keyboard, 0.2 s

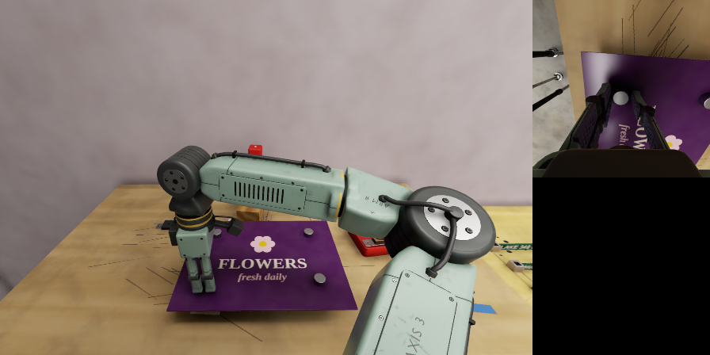R -129 427 353, 0 100 0, -7 0 100, 33. Base. Camera 514, 0 48 88, 100 0 0

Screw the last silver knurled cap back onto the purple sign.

> r1
